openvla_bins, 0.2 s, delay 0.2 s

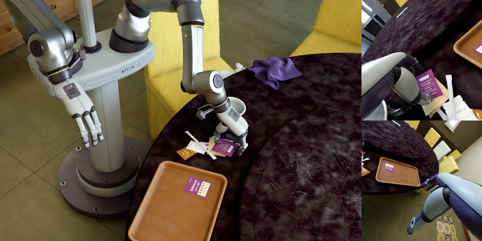R -269 18 1262, -3 72 69, 63 55 -54, 106, tips 16 -12 136, 28 115 137, 6 116 138, -18 116 134. L 163 85 1512, -11 68 73, -90 -38 21, 38, tips 16 -10 137, 26 -92 138, 5 -36 99, -11 -31 89. Camera 1128, 3 -72 -69

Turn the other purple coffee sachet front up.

128 128 128 128 128 128 255 128 128 128 128 128 128 128 128 128 128 128 128 127 127 129 128 128 128 71 128 127 128 128 128 128 128 128 128 128 128 128
